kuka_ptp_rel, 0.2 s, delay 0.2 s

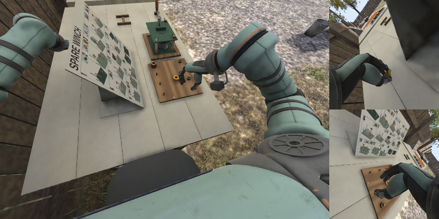R joints 41 61 -7 144 111 -118 79, 382 -194 142, -2 0 -100, 87 50 -2, 32, tips 13 17 104, 20 62 105, 6 62 105. L joints 76 45 -48 65 76 -76 51, 709 230 70, 0 0 -100, -100 6 0, 8, tips 13 -28 104, 21 -48 106, 5 -50 105. Torso joints 205. Base. Camera 152 -21 456, 43 -17 -89, -28 -96 5

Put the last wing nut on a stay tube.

L: PTP_REL {A1 3.75, A2 1.82, A3 1.64, A4 0.45, A5 5.07, A6 -5.56, A7 -0.47}
L: GRIP(0.0)
